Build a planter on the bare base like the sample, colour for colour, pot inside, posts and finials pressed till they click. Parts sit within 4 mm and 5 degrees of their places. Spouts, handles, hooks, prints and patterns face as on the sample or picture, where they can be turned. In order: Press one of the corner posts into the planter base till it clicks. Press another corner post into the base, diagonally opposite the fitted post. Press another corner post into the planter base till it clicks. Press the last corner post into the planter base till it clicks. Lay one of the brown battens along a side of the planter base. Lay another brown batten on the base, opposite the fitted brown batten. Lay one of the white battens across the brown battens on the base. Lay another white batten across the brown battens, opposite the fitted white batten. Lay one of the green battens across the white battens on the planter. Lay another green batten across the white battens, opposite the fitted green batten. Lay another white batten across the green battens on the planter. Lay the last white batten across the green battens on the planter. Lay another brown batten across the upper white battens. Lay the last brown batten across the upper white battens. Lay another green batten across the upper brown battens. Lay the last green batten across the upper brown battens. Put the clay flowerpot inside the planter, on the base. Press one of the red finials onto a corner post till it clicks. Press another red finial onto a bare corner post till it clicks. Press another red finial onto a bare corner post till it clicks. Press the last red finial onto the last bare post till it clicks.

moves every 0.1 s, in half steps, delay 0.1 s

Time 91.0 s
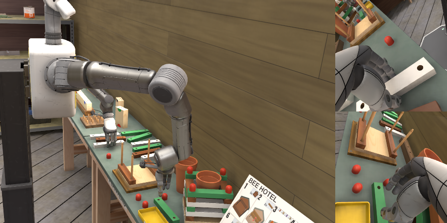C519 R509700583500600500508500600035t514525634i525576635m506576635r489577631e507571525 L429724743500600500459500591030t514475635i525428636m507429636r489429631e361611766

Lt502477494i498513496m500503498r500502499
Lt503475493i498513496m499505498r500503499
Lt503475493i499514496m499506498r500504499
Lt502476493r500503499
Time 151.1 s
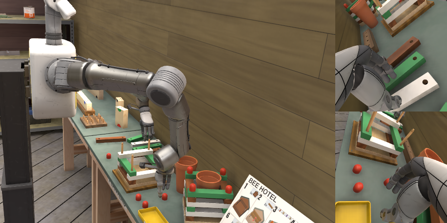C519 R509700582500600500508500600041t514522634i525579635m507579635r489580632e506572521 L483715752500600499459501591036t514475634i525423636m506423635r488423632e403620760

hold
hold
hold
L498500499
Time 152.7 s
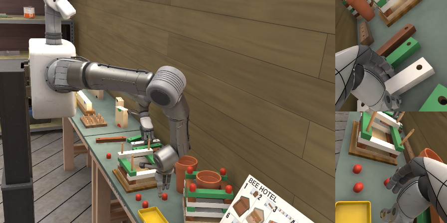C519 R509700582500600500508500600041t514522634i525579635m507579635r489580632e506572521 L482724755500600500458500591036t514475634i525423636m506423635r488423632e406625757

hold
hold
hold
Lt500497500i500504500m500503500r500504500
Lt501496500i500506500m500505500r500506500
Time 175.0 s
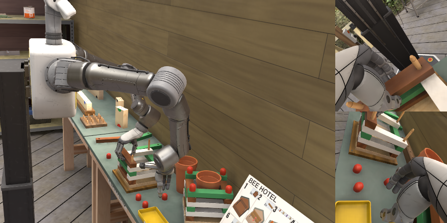C519 R509701582500600500508500600041t514522634i525579635m507579635r489580632e506572522 L466695646500600500592500540036t514476634i525425636m506425635r489425631e454615725

Lt500502500
Lt500499500
hold
hold
L497472501
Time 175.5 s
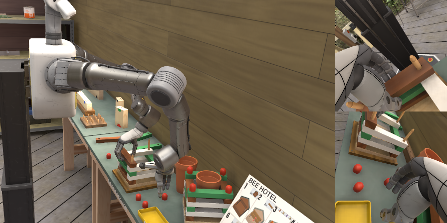C519 R509700582500600500508500600041t514522634i525579635m507579635r489580632e506572521 L466695646500600500592500540041t514478634i525421636m506421635r488421631e454615725

L496442503
L496412507500498500500
L491402516499494502500
L482414545499484502500e474442561
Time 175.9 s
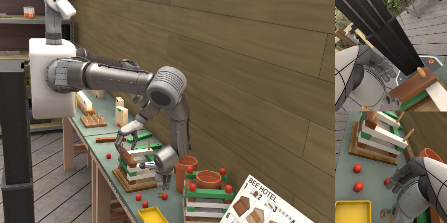C519 R509701582500600500508500600041t514522634i525579635m507579635r489580632e506572521 L465680648500600500591500542041t514478634i525421636m506421635r488421631e454606730

L473442576500472500500e443454585
L467482598500464500500e419470595
L464514605499462502500
L464532605499462502500
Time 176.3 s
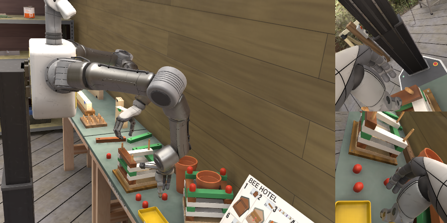C519 R509700582500600500508500600041t514522634i525579635m507579635r489580632e506572522 L460674665500600500579500561041t514478634i525421636m506421635r488421631e439599748

L464536604500462500500
L463536603502462501500
L463536603502462501500
L464536604500462500500e399484543
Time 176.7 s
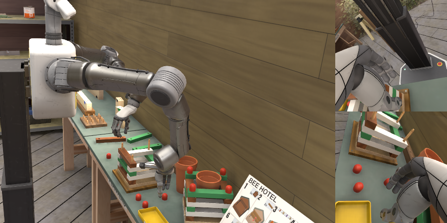C519 R509700582500600500508500600041t514522634i525579635m507579635r489580632e506572521 L453682686500600500560501580041t514478634i525421636m506421635r488421631e416598763

L465536604500462500500e402476538
L465534604500462500500
L465536602500462500500
L465534602503462499500
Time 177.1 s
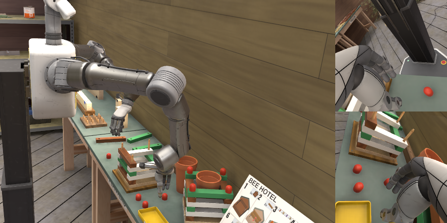C519 R509700582500600500508500600041t514522634i525579635m507579635r489580632e506572522 L446689707500600499536501593041t514478634i525421636m506421635r488421631e396594769

L465536602503462499500
L465534602500464500500
L465536602500464500500e445486505
L465534602500462500500e453488502
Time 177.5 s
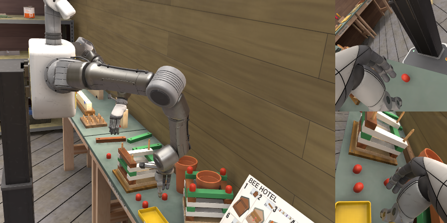C519 R509700582500600500508500600041t514522634i525579635m507579635r489580632e506572522 L439697729500600499510501599041t514478634i525421636m506421635r488421631e381590771

L465534602503462499500e459494500
L465536602503462499500e466500500
L465538599502464501500
L470544586500468500500
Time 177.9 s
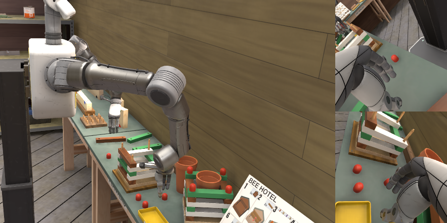C519 R508700582500600500508500600041t514522634i525579635m507579635r489580632e506572522 L432704750500600499483501599041t514478634i525421636m506421635r488421631e373590771

L476552569500474500500
L484554542503484499500
L493548517503492499500
L496528503
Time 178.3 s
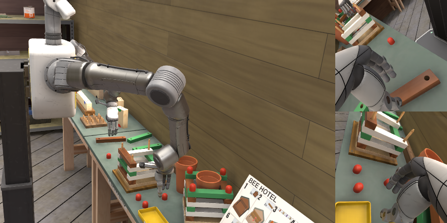C519 R509700582500600500508500600041t514522634i525579635m507579635r489580632e506572522 L429715760500600499470501595041t514478634i525421636m506421635r488421631e372597770

hold
hold
L499498497
L499500497
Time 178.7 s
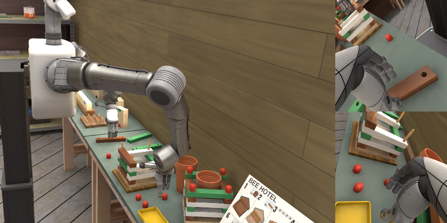C519 R509700582500600500508500600041t514522634i525579635m507579635r489580632e506572522 L429717760500600500470500595041t514478634i525421636m506421635r488421631e372599770

L501514498
L501528498
L499534497
L499530497e521526495
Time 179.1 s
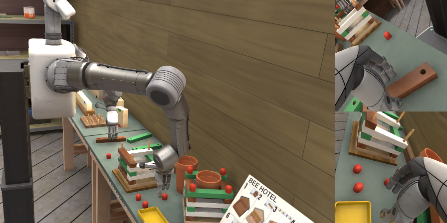C519 R509700582500600500508500600041t514522634i525579635m507579635r489580632e506572522 L429721760500600500470500595041t514478634i525421636m506421635r488421631e374603769

L499520497e518516496
L498508499e508510498
hold
hold
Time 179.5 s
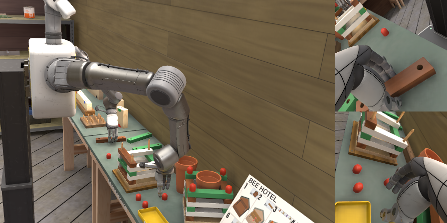C519 R509700582500600500507500600041t514522634i525579635m507579635r489580632e506572522 L429725760500600500470500595041t514478634i525421636m506421635r488421631e375605769

hold
L499498497t500498500i500502500m500502500r500502500
Lt501495500i500506500m500505500r500505500
Lr500505500
Lt501496500i500506500m500505500r500505500
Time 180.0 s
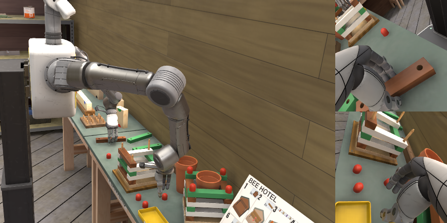C519 R509700582500600500508500600041t514522634i525579635m507579635r489580632e506572522 L429724760500600500470500595035t514475634i525424636m506424635r489424631e375605769

Lt501496500i500506500m500505500r500505500
Lt500501500i500503500m500505500r500505500
Lt500499500m500501500r500506500
Lt501490498i499505498m500501499r500501500
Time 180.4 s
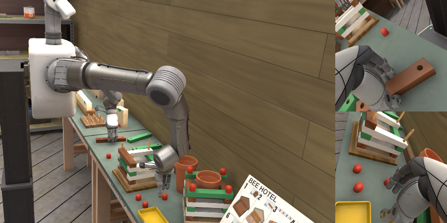C519 R509700582500600500508500600041t514522634i525579635m507579635r489580632e506572522 L429724760500600500470500595030t514475634i525429636m506429636r489429632e375605769

Lt502481495i499509497m500502498r500502499
Lt502476493i499511496m500505498r500503499
Lt502478494i499512497r500503499
Lt502479494m500506498
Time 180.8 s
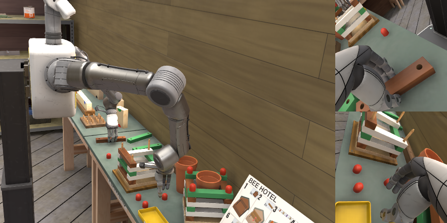C519 R509700582500600500508500600041t514522634i525579635m507579635r489580632e506572522 L429724760500600500470500595027t515472634i525429636m507429635r488429632e375605769

Lt502479494
Lt502479494
Lt502479494
Lt502479494
Lt502479494
L499498497t502479494
L500498496t502479494
Lt502479494
Lt502479494
Lt502479494
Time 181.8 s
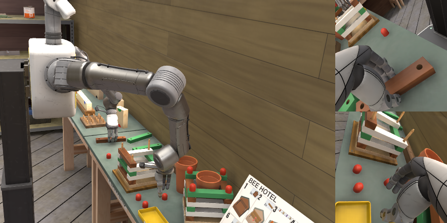C519 R509700582500600500508500600041t514522634i525579635m507579635r489580632e506572522 L429724760500600500470500595027t515472634i525429636m507429635r488429632e375605769

Lt502479494r500504499
L500482496t502479494
L502456492500498500500t501479494
L516438475500488500500t501479494
L536436447500474500500t501479494
L553444424500464500500t501479494e505450507
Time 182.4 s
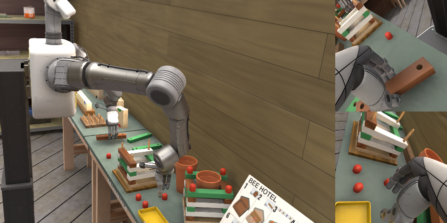C519 R509700582500600500508500600041t514522634i525579635m507579635r489580632e506572522 L431716756500600500465500594027t515472634i525429636m507429635r488429632e373596770

L557450415500460500500t501479494e519456506
L550458425500464500500t501479494e525462504
L536468442498472499500t501479494e526472503
L525476459498480499500t501479494
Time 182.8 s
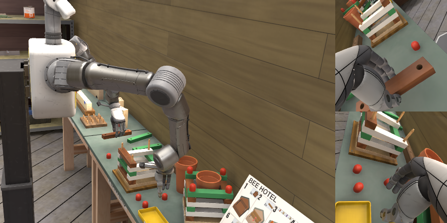C519 R509700582500600500508500600041t514522634i525579635m507579635r489580632e506572522 L442707741499600501442499582027t515472634i525429636m507429635r488429632e377588771

L521480466500484500500t501479494
L521482470501484498500t501479494e531478501
L523480465501484498500t501479494e507500499
L524478456498482499500t501479494m499505499e476532498
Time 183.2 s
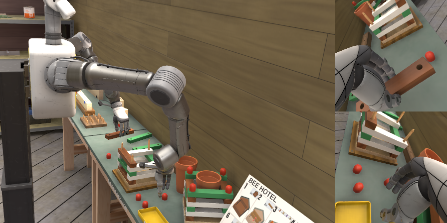C519 R509700582500600500508500600041t514522634i525579635m507579635r489580632e506572522 L447703735499600500433499574027t515472634i525429636m507429635r488429632e381584771

L521478452498482499500t501479494e456552497
L522480460499480497500t501479494e459552496
L525478461501480498500t501479494m500505498e467554494
L537470445501472498500t501479494e473566490
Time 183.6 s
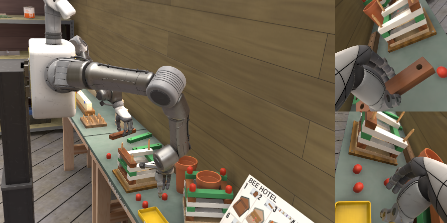C519 R508700582500600500508500600041t514522634i525579635m507579635r489580632e506572522 L452699726499600500424499565027t515472634i525429636m506429635r488429632e373593771

L549460426500464500500t501479494e483586484
L556454417501458498500t501479494e501600478
L559452416501458498500t501479494
L559452416499458497500t501479494
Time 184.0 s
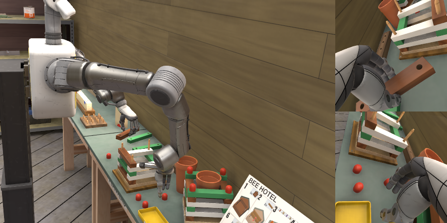C519 R509700582500600500508500600041t514522634i525579635m507579635r489580632e506572522 L463691711499600500410499544027t515472634i525429636m506429635r488429632e372611767

L558452413499458497500t501479494
L558452413501458498500t501479494
L558452413501458498500t501479494
L558454413502458501500t501479494e618580434
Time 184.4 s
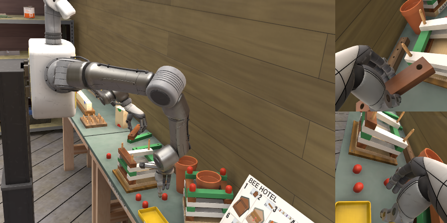C519 R509700582500600500508500600041t514522634i525579635m507579635r489580632e506572522 L475682695500600500401500515027t515472634i525429636m506429635r488429632e387631758

L557454411502460501500t501479494e629568424
L557454411502460501500t501479494e636556412
L556454412502460501500t501479494e634548400
L556458414502460501500t501479494e626536393
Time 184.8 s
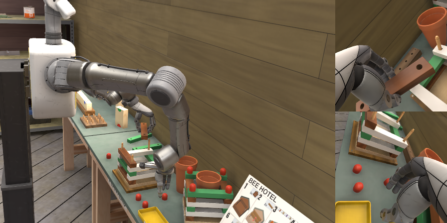C519 R509700582500600500508500600041t514522634i525579635m507579635r489580632e506572522 L487673677500600499401500486027t515472634i525429636m506429635r488429632e413643740

L554466418502462501500t501479494e615526389
L545498429502468501500t501479494e582522403
L534532446501474498500t500479494e547522425
L517552468501484498500t500479494
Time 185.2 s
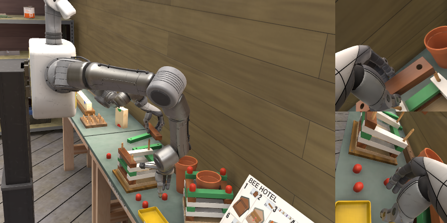C519 R509701582500600500508500600041t514522634i525579635m507579635r489580632e506572522 L498669662499600500408499461027t515472634i525429636m506429635r488429632e430649721

L504550488t500479494
L497532501t500479494
Lt500479494r501504498
L497500501t500479494
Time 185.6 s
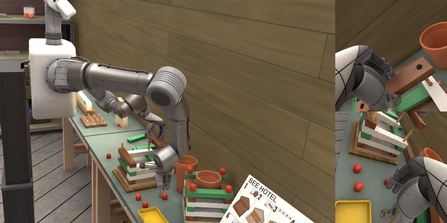C519 R509700582500600500508500600041t514522634i525579635m507579635r489580632e506572522 L500678659500600500410500456027t515472634i525429636m506429635r488429632e429651719

Lt500479494
Lt500479494r500503499
L497498501t500479494
L496498503t500479494
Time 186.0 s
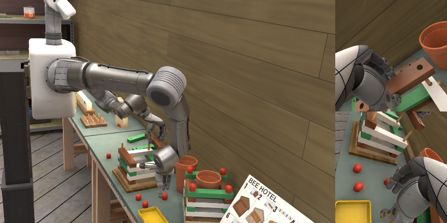C519 R509701582500600500508500600041t514522634i525579635m507579635r489580632e506572522 L500678659500600500410500457027t515472634i525429636m506429635r489429631e429651719

Lt500479494
L496498503t500479494
Lt500479494
Lt500479494
Lt500479494
L498502504t500479494
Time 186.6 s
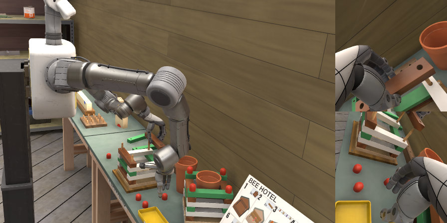C519 R509701582500600500508500600041t514522634i525579635m507579635r489580632e506572522 L500678659500600500410500457027t515472634i525429636m506429635r489429631e429651719

L499512506500504500500t500479494
L499518506t500479494
L497520505498502499500t500479494
L496524503t500479494
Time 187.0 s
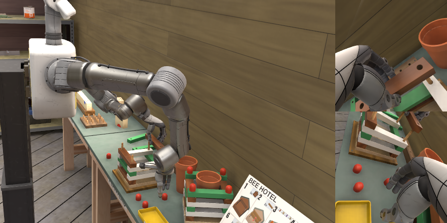C519 R509700582500600500508500600041t514522634i525579635m507579635r489580632e506572522 L500681660500600500409500458027t515472634i525429636m506429635r489429631e427652720

L497536501t500479494
L497546501t500479494r500503499e488506501
L497556501t500479494
L497550501t500479494
